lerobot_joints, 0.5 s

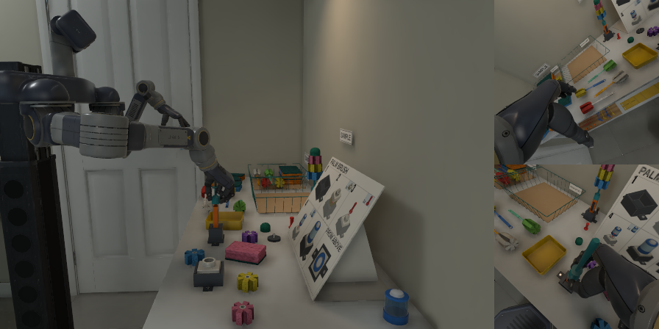R joints 40 88 -97 95 84 -51 50, 497 -52 905, -28 32 -90, 94 27 -20, 20, tips 15 30 124, 24 65 125, 6 67 125, -10 43 56, -22 42 51. L joints -82 -67 147 120 87 -114 7, 292 406 1070, 0 0 -100, -100 0 0, 96, tips 15 12 123, 21 -106 124, 4 -106 125, -13 -107 122, -28 -104 102. Torso joints 533. Base. Camera 572 -1153 1204, 3 98 -17, 100 -3 -2
{"right_j1.pos": 40.4, "right_j2.pos": 87.7, "right_j3.pos": -97.0, "right_j4.pos": 95.3, "right_j5.pos": 83.9, "right_j6.pos": -50.6, "right_j7.pos": 50.3, "right_grip.pos": 21, "right_thumb_x.pos": 14.9, "right_thumb_y.pos": 30.4, "right_thumb_z.pos": 123.8, "right_index_x.pos": 23.7, "right_index_y.pos": 64.7, "right_index_z.pos": 125.0, "right_middle_x.pos": 6.3, "right_middle_y.pos": 66.6, "right_middle_z.pos": 124.9, "right_ring_x.pos": -9.7, "right_ring_y.pos": 43.2, "right_ring_z.pos": 55.7, "right_little_x.pos": -21.9, "right_little_y.pos": 41.7, "right_little_z.pos": 50.7, "left_j1.pos": -82.3, "left_j2.pos": -66.6, "left_j3.pos": 147.3, "left_j4.pos": 120.4, "left_j5.pos": 87.2, "left_j6.pos": -113.5, "left_j7.pos": 7.2, "left_grip.pos": 100, "left_thumb_x.pos": 15.0, "left_thumb_y.pos": 12.0, "left_thumb_z.pos": 123.1, "left_index_x.pos": 21.1, "left_index_y.pos": -105.6, "left_index_z.pos": 124.2, "left_middle_x.pos": 4.0, "left_middle_y.pos": -106.2, "left_middle_z.pos": 125.3, "left_ring_x.pos": -12.6, "left_ring_y.pos": -106.9, "left_ring_z.pos": 121.5, "left_little_x.pos": -28.1, "left_little_y.pos": -104.4, "left_little_z.pos": 102.2, "t1.pos": 533.1, "forward.pos": 0.0, "left.pos": 0.0, "turn_left.pos": 0.0}

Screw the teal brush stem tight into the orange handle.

{"right_j1.pos": 34.4, "right_j2.pos": 86.7, "right_j3.pos": -97.4, "right_j4.pos": 106.2, "right_j5.pos": 54.5, "right_j6.pos": -70.5, "right_j7.pos": 114.6, "right_grip.pos": 6, "right_thumb_x.pos": 18.0, "right_thumb_y.pos": 48.4, "right_thumb_z.pos": 118.4, "right_index_x.pos": 22.5, "right_index_y.pos": 57.1, "right_index_z.pos": 122.4, "right_middle_x.pos": 5.5, "right_middle_y.pos": 56.0, "right_middle_z.pos": 121.3, "right_ring_x.pos": -9.9, "right_ring_y.pos": 42.6, "right_ring_z.pos": 55.8, "right_little_x.pos": -21.5, "right_little_y.pos": 41.7, "right_little_z.pos": 50.7, "left_j1.pos": -82.5, "left_j2.pos": -66.4, "left_j3.pos": 147.3, "left_j4.pos": 120.3, "left_j5.pos": 86.9, "left_j6.pos": -113.6, "left_j7.pos": 7.0, "left_grip.pos": 100, "left_thumb_x.pos": 15.0, "left_thumb_y.pos": 11.9, "left_thumb_z.pos": 123.1, "left_index_x.pos": 21.1, "left_index_y.pos": -105.6, "left_index_z.pos": 124.2, "left_middle_x.pos": 4.0, "left_middle_y.pos": -106.2, "left_middle_z.pos": 125.3, "left_ring_x.pos": -12.6, "left_ring_y.pos": -106.9, "left_ring_z.pos": 121.5, "left_little_x.pos": -28.1, "left_little_y.pos": -104.4, "left_little_z.pos": 102.2, "t1.pos": 533.5, "forward.pos": 0.0, "left.pos": -0.2, "turn_left.pos": 0.0}
